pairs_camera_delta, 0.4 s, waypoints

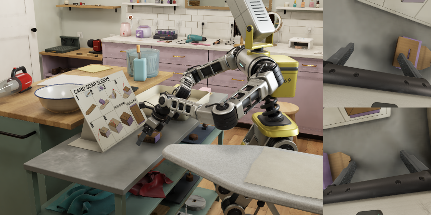R 6 89 1901, -46 75 47, 37 -32 87, 110. L -75 133 1666, -48 76 43, 36 -28 89, 110. Base. Camera 702, 0 -95 -32

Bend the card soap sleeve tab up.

R: position x=-1 y=-6 z=-7 rotation rx=+0.0 ry=+0.0 rz=-0.1 grip=+1 | L: position x=+0 y=+4 z=+1 rotation rx=-0.6 ry=+0.1 rz=-0.1 grip=+1 | base forward=+0 left=+0 turn_left=+0.0
